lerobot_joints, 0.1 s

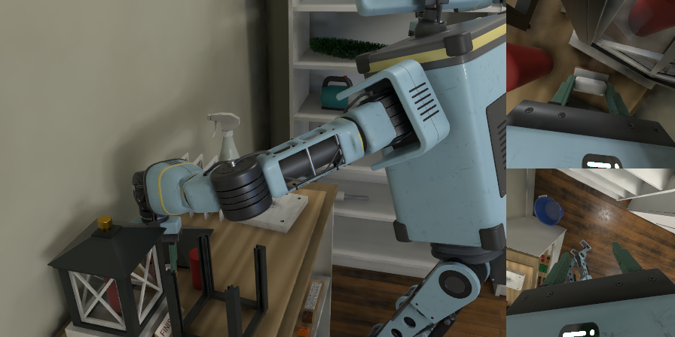R joints 47 117 -22 117 115 -88 45, 301 -503 339, 0 0 -100, -50 -87 0, 77. L joints 75 72 -73 80 75 -82 139, 419 587 51, -14 16 -98, 77 64 0, 55. Torso joints 469. Base. Camera -410 1116 783, 62 -65 -45, -74 -67 -5
{"right_j1.pos": 47.4, "right_j2.pos": 117.0, "right_j3.pos": -22.1, "right_j4.pos": 117.0, "right_j5.pos": 115.0, "right_j6.pos": -87.6, "right_j7.pos": 44.6, "right_grip.pos": 70, "left_j1.pos": 74.7, "left_j2.pos": 72.3, "left_j3.pos": -72.9, "left_j4.pos": 79.7, "left_j5.pos": 74.9, "left_j6.pos": -82.4, "left_j7.pos": 138.6, "left_grip.pos": 50, "t1.pos": 469.4, "forward.pos": 0.0, "left.pos": 0.0, "turn_left.pos": 0.0}

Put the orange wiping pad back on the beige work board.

{"right_j1.pos": 47.5, "right_j2.pos": 117.1, "right_j3.pos": -22.2, "right_j4.pos": 117.0, "right_j5.pos": 115.0, "right_j6.pos": -87.6, "right_j7.pos": 44.5, "right_grip.pos": 70, "left_j1.pos": 75.9, "left_j2.pos": 73.0, "left_j3.pos": -72.0, "left_j4.pos": 81.8, "left_j5.pos": 75.0, "left_j6.pos": -84.9, "left_j7.pos": 139.5, "left_grip.pos": 41, "t1.pos": 469.4, "forward.pos": -0.1, "left.pos": 0.1, "turn_left.pos": 0.0}
